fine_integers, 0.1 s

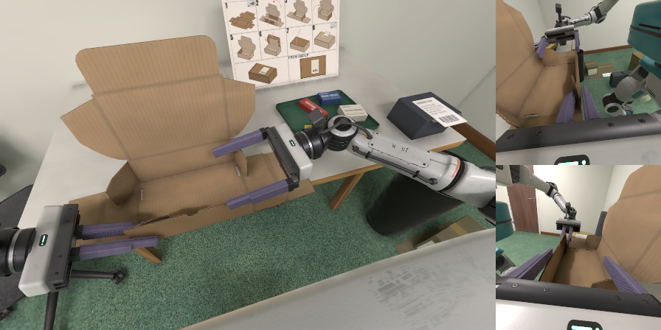R 398 -45 880, -2 98 -19, 100 2 -2, 128. L 335 124 830, 4 -90 -42, -100 -5 0, 18. Base. Head -16 52. Camera 141 -20 1238, 59 -17 -79, -27 -96 0
39839,-4473,87956,-13366,-13464,-10851,12800,33467,12391,83036,15662,-14939,9928,1770,0,0,0,-2783,9065

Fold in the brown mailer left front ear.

39933,-4601,87483,-13467,-13299,-10745,12800,33495,12396,83009,15612,-14961,9931,4442,0,1,3,-2787,9063
